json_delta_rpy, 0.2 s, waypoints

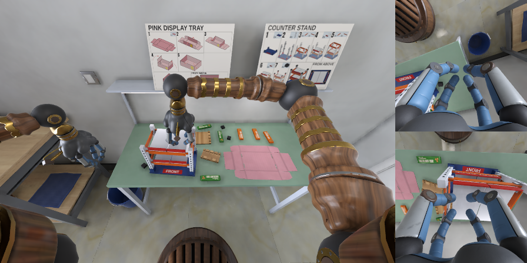R 544 83 271, 7 3 -100, 68 73 7, 43, tips 0 -31 178, 31 0 179, 0 31 179, -32 0 179. L 474 519 187, 0 0 -100, -42 91 0, 22, tips 0 21 179, 21 0 178, 0 -20 179, -21 0 179. Base. Head 0 46. Camera 117 3 763, 69 0 -72, 0 -100 0

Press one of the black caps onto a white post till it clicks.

{"right": {"position": {"x": 19.8, "y": -59.4, "z": -9.6}, "rotation": {"roll": 0.4, "pitch": -2.0, "yaw": 3.0}, "thumb": {"thumb_x": 0.0, "thumb_y": -0.1, "thumb_z": 0.0}, "index": {"index_x": 0.2, "index_y": 0.0, "index_z": 0.0}, "middle": {"middle_x": 0.3, "middle_y": 0.4, "middle_z": -0.1}, "ring": {"ring_x": -0.2, "ring_y": 0.2, "ring_z": -0.2}}, "left": {"position": {"x": 0.0, "y": 1.0, "z": -0.1}, "thumb": {"thumb_x": 0.0, "thumb_y": 0.1, "thumb_z": -0.7}, "index": {"index_x": 0.6, "index_y": -0.2, "index_z": 0.1}, "middle": {"middle_x": -0.1, "middle_y": -0.5, "middle_z": -0.3}, "ring": {"ring_x": -0.3, "ring_y": 0.0, "ring_z": -0.1}}, "base": {"forward": -0.1, "left": 0.1, "turn_left": 0.0}}
